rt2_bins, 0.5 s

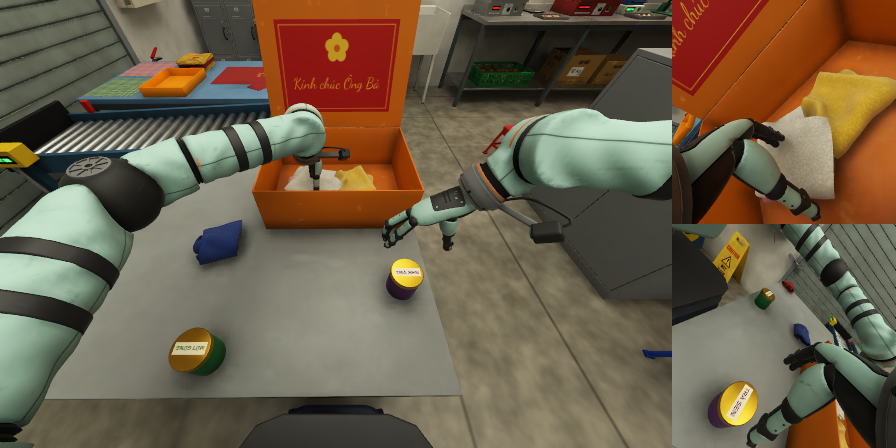R 432 -139 157, 0 0 -100, 10 100 0, 81, tips 13 -11 103, 18 89 104, 3 90 105. L 685 55 77, -13 -1 -99, -99 -11 13, 81, tips 13 9 104, 18 -87 105, 3 -88 106. Base. Head 0 36. Camera 213 -1 474, 64 0 -77, 0 -100 0

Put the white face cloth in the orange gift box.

0 128 128 128 128 128 128 0 128 128 128 128 128 128 128 128 128 123 116 129 128 134 128 0 128 128 128 128 128 128 128 128 128 128 128 128 128 128
